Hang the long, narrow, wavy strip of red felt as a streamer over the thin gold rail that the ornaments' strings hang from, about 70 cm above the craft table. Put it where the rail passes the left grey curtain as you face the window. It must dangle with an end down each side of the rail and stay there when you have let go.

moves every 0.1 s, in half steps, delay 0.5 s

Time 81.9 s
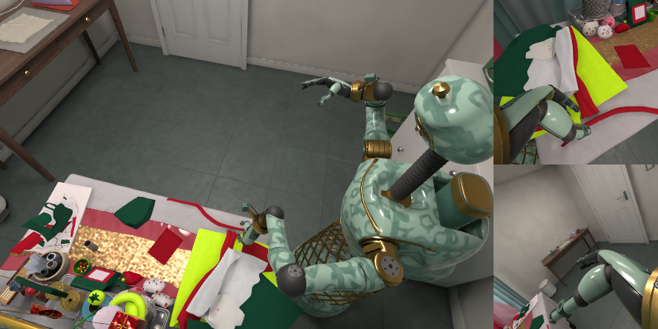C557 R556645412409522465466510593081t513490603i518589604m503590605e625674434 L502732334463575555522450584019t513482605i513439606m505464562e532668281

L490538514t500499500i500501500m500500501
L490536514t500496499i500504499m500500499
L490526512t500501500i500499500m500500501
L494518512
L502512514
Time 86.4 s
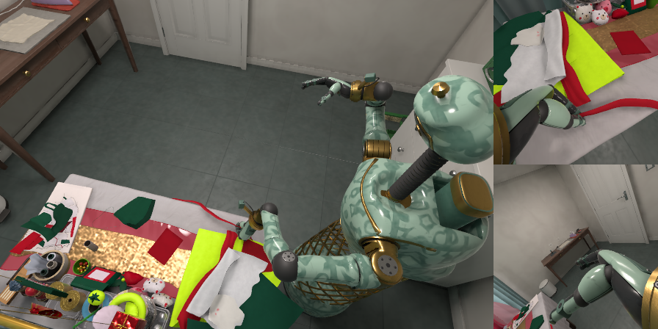C557 R556645412409522465466510593081t513490603i518589604m503590605e625674435 L499743341463575555522450584000t512465605i514458605m505463556e531675290

R502464498e500466500 L500464498e500466504
R500462498e500466500 L500462496e500464502
R502466496e500468500 L502466496e500468502
R502472496e500472500 L502472498e500472504
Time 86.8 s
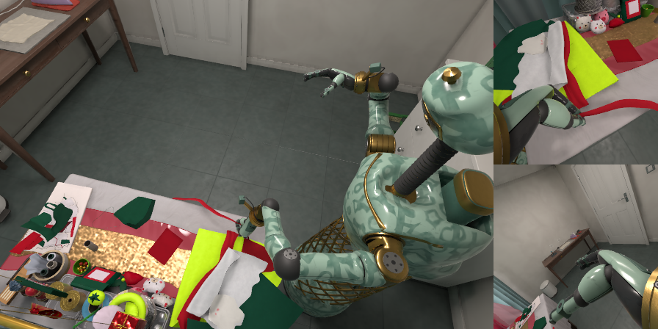C557 R556635412409522465466510593081t513490603i518589604m503590605e625665435 L499733341463575555522450584000t511465605i514458605m505463555e531666289

R502480496e502480500 L502480498e500478506
Re502494502 Le498490504
hold
hold
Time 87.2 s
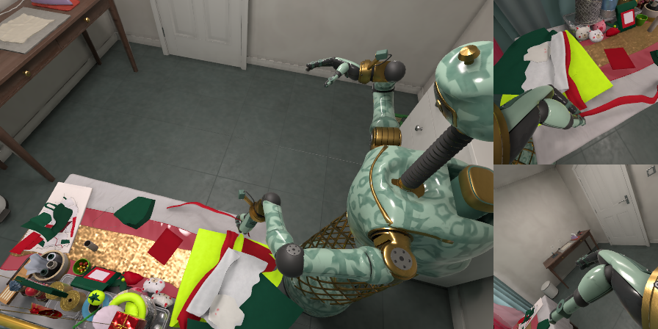C557 R556626412409522464466510593081t513490603i518589604m503590605e625656434 L499725341463575555522450584000t511465605i514458605m505463555e531658289

hold
hold
hold
hold
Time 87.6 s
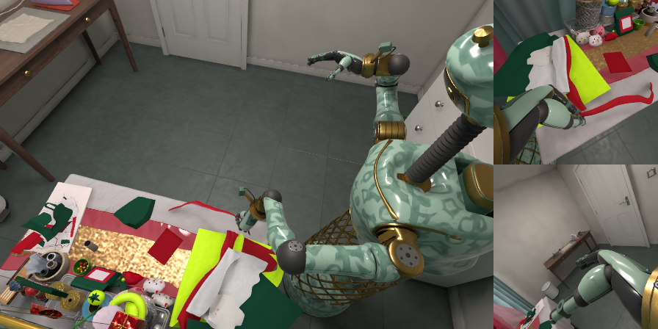C557 R556622412409522465466510593081t513490603i518589604m503590605e625652435 L499720341463575555522450584000t511465605i514458605m505463555e531653290

hold
hold
R502492498e500494500 L502494498e500496504
R502480498e500482500 L502482498e500482504
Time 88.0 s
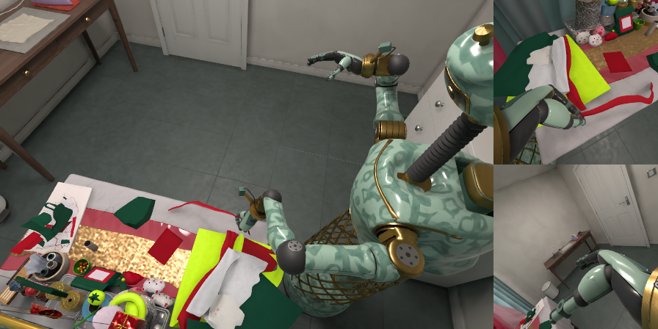C557 R556622412409522465466510593081t513490603i518589604m503590605e625652435 L499720341463575555522450584000t511465605i514458605m505463555e531653290

R502468496e500470500 L502468498e500470504
R504456496e498458500 L502456496e500462502
R504450496e498452500 L502450496e500456500
R502452496e498454500 L502452498e500456502
R502460496e500462500 L502460498e500464504
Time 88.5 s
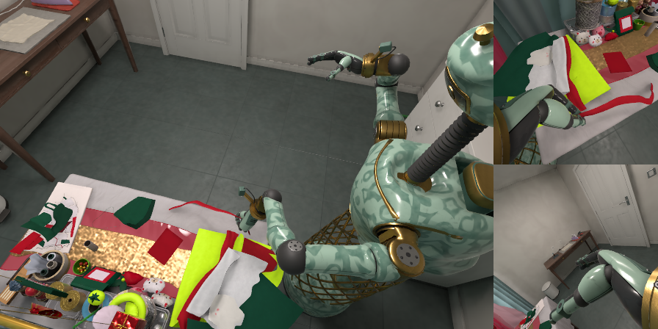C557 R556622412409522465466510593081t513490603i518589604m503590605e625651435 L499720341463575555522450584000t511465605i514458605m505463555e531652290

R502460498e500462500 L502462496e500464504
R502456498e500458500 L502458496e500458504
R502456496e500456500 L502456498e500458504
R502456496e500458500 L502456498e500460504
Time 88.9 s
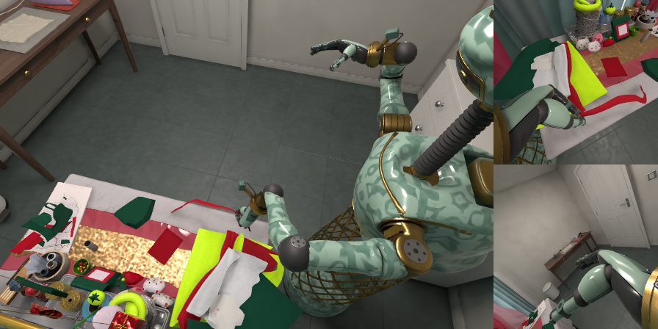C557 R556612412409523465466510593081t513490603i518589604m503590605e625642435 L499711341463575555522450583000t511465605i514458605m505463555e531644289

R502460496e500462500 L502460496e500462504
R502462496e500464500 L502462496e500464504
R502462496e500464500 L502464498e500466504
R502470496e500470500 L502470498e500470506
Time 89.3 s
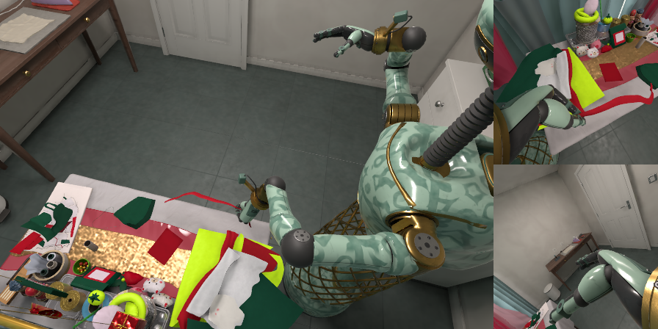C557 R556603412409522465466510593081t513490603i518589604m503590605e625633435 L499701341463575555522450584000t511465605i514458605m505463555e531634289

R504482496e502484500 L502482496e498478506
Le500490502
hold
hold
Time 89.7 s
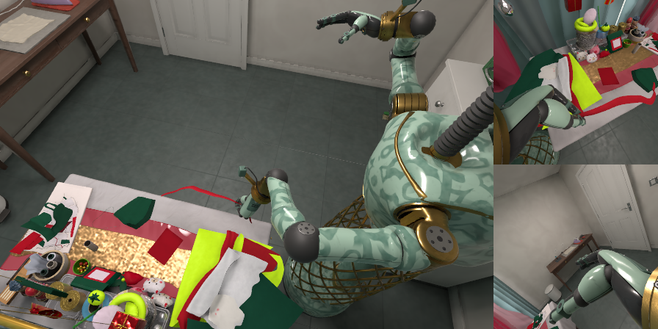C557 R556594412409522465466510593081t513490603i518589604m503590605e625624434 L499692341463575555522450584000t511465605i514458605m505463555e531625289

L502498498
R502498496
hold
Rt500502501i500498501m500498500
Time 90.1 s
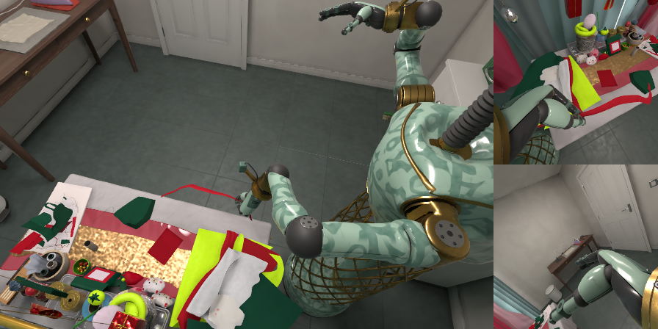C557 R556590412409522465466510593081t513490603i518589604m503590605e625619434 L499688341463575555522450584000t511465605i514458605m505463555e531620290

R496502496502498500500t500510501i500490501m500489500 L502496498502502500500
R486508494506498500500t500511501i500489501m500488500 L502492500504502498500
R472518494512496500500t500513500i500488500m500488500 L502488504506502498500
R456530494518494500500t500511500i500490500m500488500 L502482508510504498500
R436540492524492500500t500512500i500489500m500488500 L502472512516506496500
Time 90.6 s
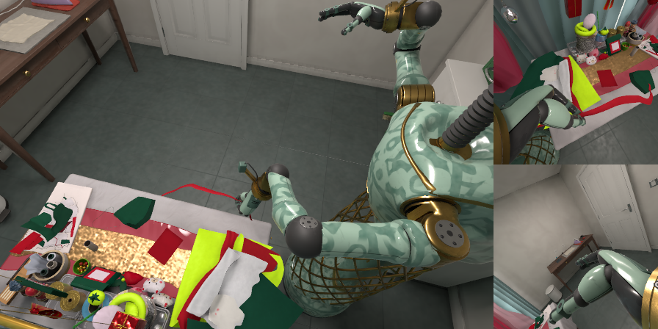C557 R556590412409522465466510593081t513490603i518589604m503590605e625619434 L499688341463575555522450584000t511465605i514458605m505463555e531620290

R422548490530488498500t500513500i500489500m500488500 L502464516522508494500
R416552488532488498500t500503500i500499500m500498500 L502460518524508492500
R416554488532488500500t501513498i500493499m500496499 L504458520526510492500
R422552490532488504500t500503500i500495500m500496500 L504456520528510492500
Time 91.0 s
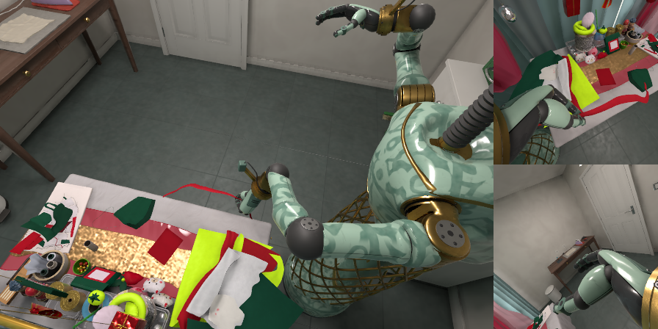C557 R552592412410524464464506593064t513501605i518577606m503578605e625620435 L499686342464574557523447582000t511465605i514458605m505463555e531619289

R432548490532490508500t500503500 L504456522528510492500
R444544488530492514500t500509498i500492498m500496499 L504454522526510494500
R454540490528492518500t499500500i500499500m500499500 L504454522526510494500
R462536490526492522500t500498500i500501500 L504456522528510492500
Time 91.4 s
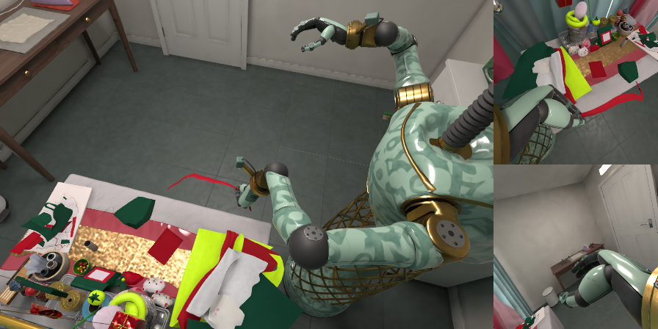C557 R535603410413533463457487589039t513514605i518566606m503565605e622618435 L499679347471566570524435572000t511465605i514458605m505463555e531617284

R468532488526494526500t500495501e456512502 L504456524528510492500
R470530488526494526500 L504456522528510492500
R470530488524494526500 L504458522528510492500
R470530488524494526500 L502458522528510492500
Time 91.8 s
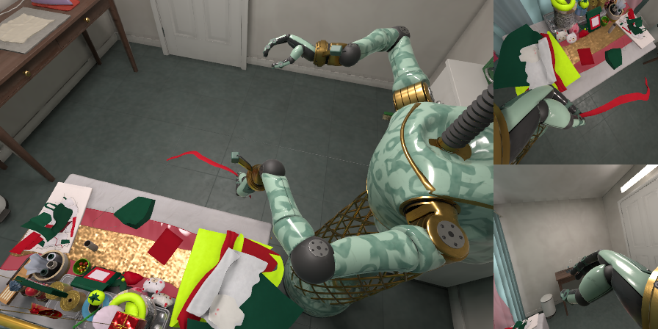C557 R519614408414536465452463580028t513520604i518559605m503561605e614613436 L500668353480551583525420555000t511465605i514458605m505463555e532615279

R470532490526492526500 L504456522528510494500
R470532490526492526500 L504456524526510494500
R470530488526494526500 L504456524526510492500
R472528488524494526500 L506460522526510492500
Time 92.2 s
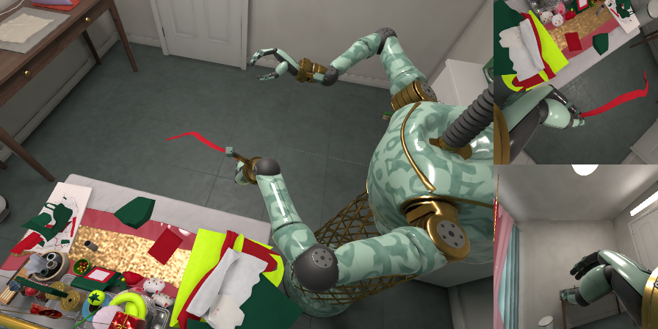C557 R510621407410527466457440568030t513518604i518560605m503561605e605615436 L500658359489533594523409535000t511465605i514458605m505463555e532615276

R472528490524494524500 L504462518524508494500
R476526490520494522500 L504468514520506496500
R482520490516496518500 L506476512516506496500
R488512492512498512500 L506482508512504496500
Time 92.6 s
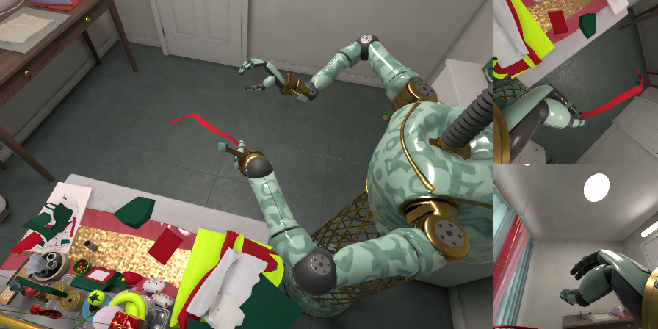C557 R503629405408515465467421552030t513518604i518560605m503561605e593620433 L500647365498514599520403514000t511465605i514458605m505463555e532617275

R494506494508498506500 L506490504508502498500
R500504496 L506496500504502500500
hold
hold
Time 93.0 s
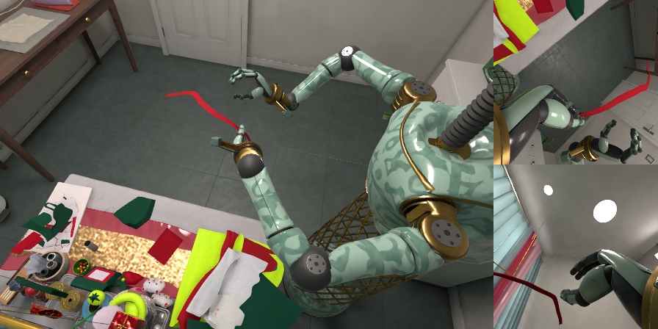C557 R496635403408503462482409536030t513518604i518560605m503561605e582626428 L501638370504496600516401496000t511465605i514458605m505463555e532620277

hold
hold
hold
hold
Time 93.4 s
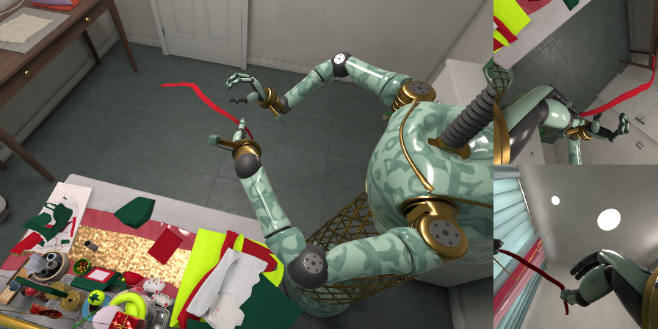C557 R493637402408500460487406530030t513518604i518560605m503561605e578628425 L501636372507490599514402489000t511465605i514458605m505463555e532622278

R504496496502500502500 L506498496
hold
R504498496500500500500
R504498496
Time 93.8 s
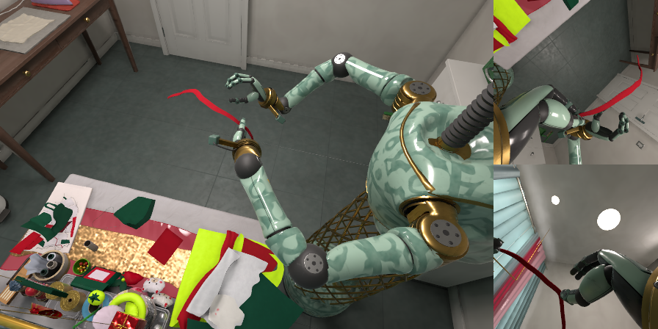C557 R493637402408500460487406530030t513518604i518560605m503561605e578628425 L501636372507490599514402489000t511465605i514458605m505463555e532622278

hold
hold
hold
hold
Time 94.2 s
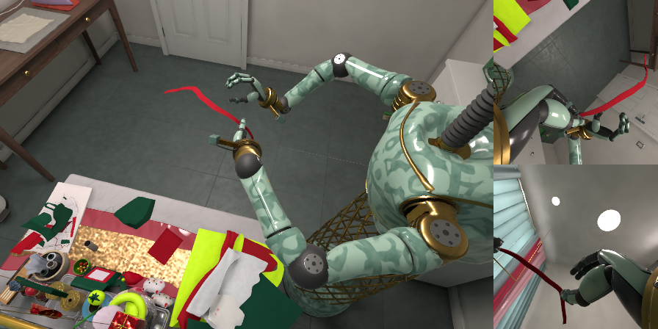C557 R493637402408500460487405529030t513518604i518560605m503561605e578628425 L501636372507490599514402489000t511465605i514458605m505463555e532622278

hold
hold
hold
hold
